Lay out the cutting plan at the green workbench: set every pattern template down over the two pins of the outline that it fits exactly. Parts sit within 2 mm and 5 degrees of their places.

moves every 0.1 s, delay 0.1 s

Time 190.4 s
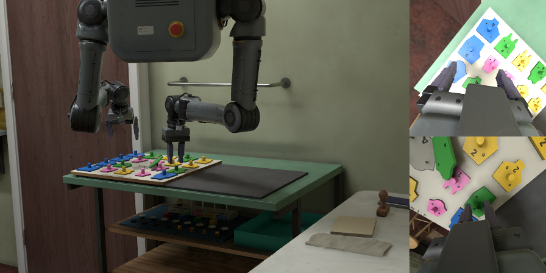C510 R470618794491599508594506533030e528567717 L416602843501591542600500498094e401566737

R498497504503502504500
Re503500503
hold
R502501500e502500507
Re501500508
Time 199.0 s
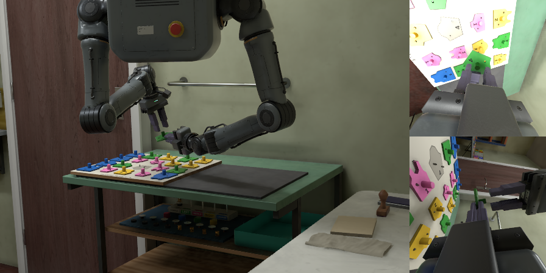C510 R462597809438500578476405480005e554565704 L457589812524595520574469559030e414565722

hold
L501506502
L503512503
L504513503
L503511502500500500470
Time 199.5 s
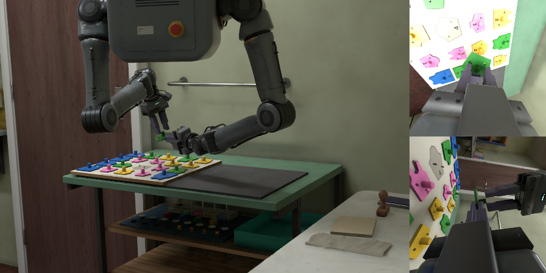C510 R463597809438500578476405480005e554565704 L458592813524595520574469559030e415565721

L502507501
L501504501
hold
hold
hold
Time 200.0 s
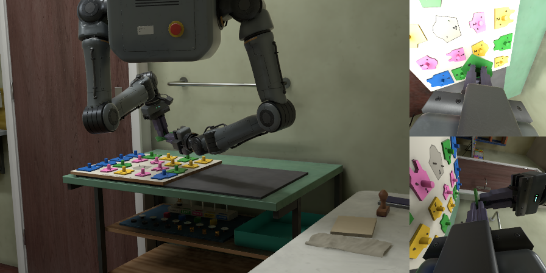C510 R463597809438500578476405480005e554565704 L458595814524595519575469559012e416565721

L500500500
hold
R500500499
hold
hold
R500500499500500500525
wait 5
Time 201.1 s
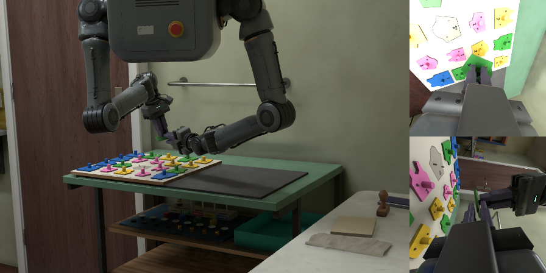C510 R462597809438500578476405481023e554564704 L458595814524595520574469559012e416565721

hold
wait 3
R503500497
R507499492 L499500500500501500500
R512498483 L497500500501506502500
R517496477 L493500501502514504500
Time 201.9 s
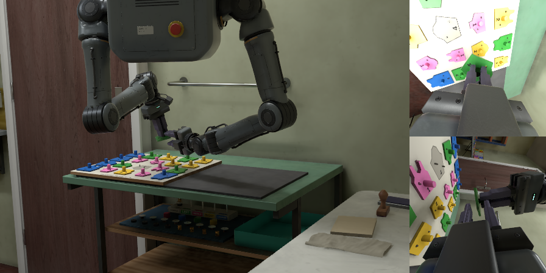C510 R464596807438500578476405481030e556564702 L458595814524595519575469559012e417565721

R520496473 L484500503504527508500
R522496473 L479501504505538510500
R522496472 L479506503505545512500
R521496472 L483512502505548512500
R519496476 L490520501505549512500
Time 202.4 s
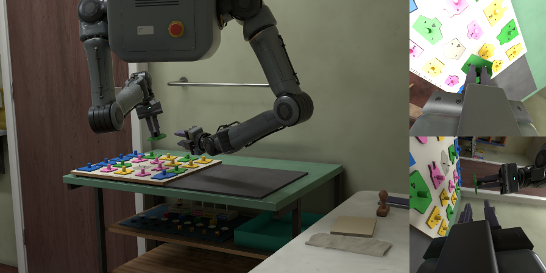C510 R475594793438500578476405481030e567558691 L450596815519597514598480507012e420565722

R515497480 L496525500504549511500
R510498486 L498528499502550510500
R506499492 L498527499501550509500
L495524500501550508500
L490520501500549507500
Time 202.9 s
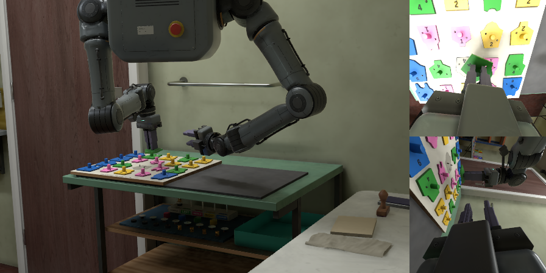C510 R483593784438500578476405481030e574552685 L447609815508599506564499423012e419566725

R500500500 L483514502498543506500
L478509504498536505500
L480509504499525503500
L485511502499515502500
L492510501
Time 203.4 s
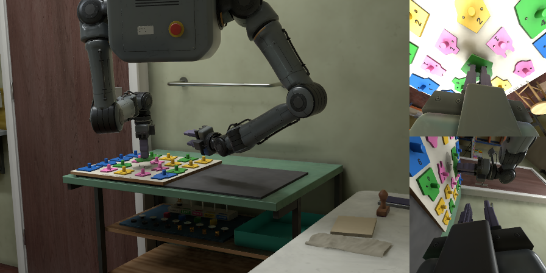C510 R483593784438500578476405480030e574552684 L438617816501600501496501400012e420566729

L497507501500502500500
L500503500
hold
L500500500
hold
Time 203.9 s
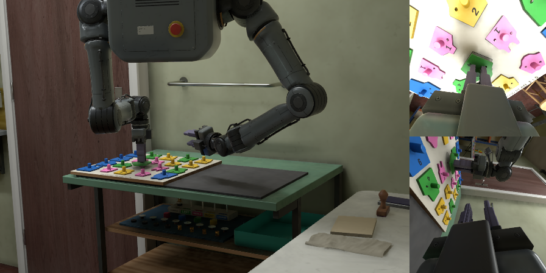C510 R483593784438500578476405481030e574552684 L436620816500600500489500401012e418567729

L500500500
L500501499500499500500
L500503498500498500500
L500505499
L500506500500499500500
L500506500
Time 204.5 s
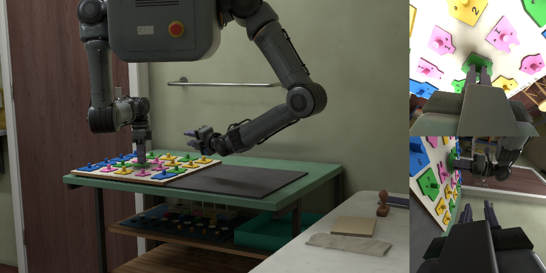C510 R483593784438500578476405481030e574552684 L436622816500600500491500400012e417567729

L500505500
L500504500
hold
L500500500
hold
L500500500500500500518
hold
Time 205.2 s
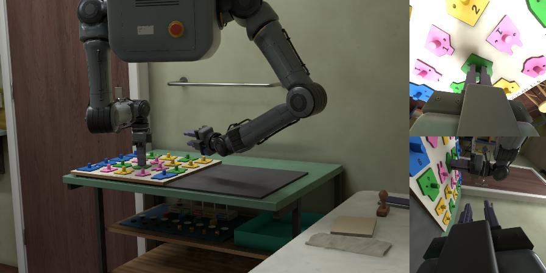C510 R483593784438500578476405480030e574552684 L436624816500600500492500400012e416567729

hold
hold
hold
hold
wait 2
L500493500
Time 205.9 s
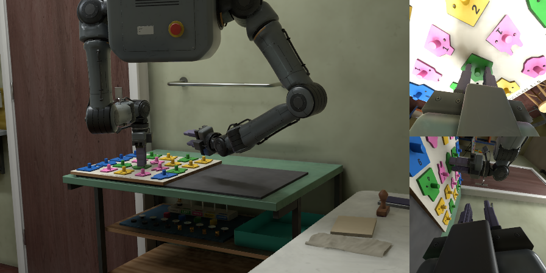C510 R483593784438500578476405480030e574552684 L436624816500600500492500400030e416567729

L500485500
L500476500
L500471500
L500476500
L500485500
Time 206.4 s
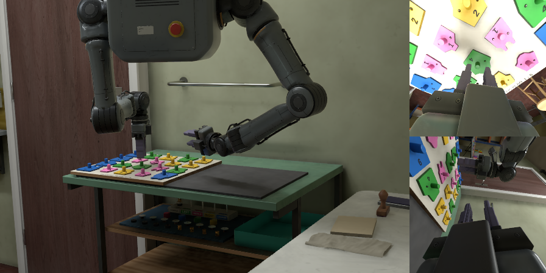C510 R483593784438500578476405480030e574552684 L436614816500600500492500400030e421566728

L500493500
hold
hold
L500500500
hold
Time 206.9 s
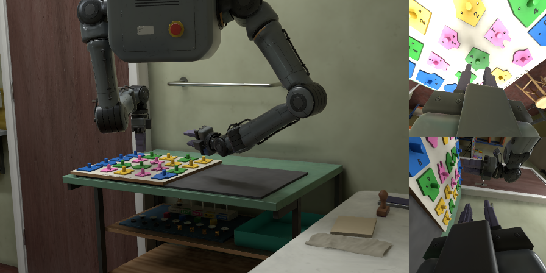C510 R483593784438500578476405480030e574552684 L436610816500600500492500400030e424566729

hold
hold
hold
hold
hold
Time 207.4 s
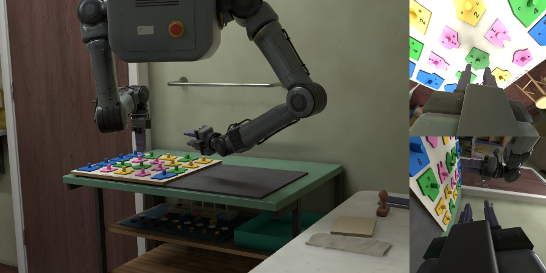C510 R483593784438500578476405480030e574552684 L436610816500600500492500400030e424566729

done
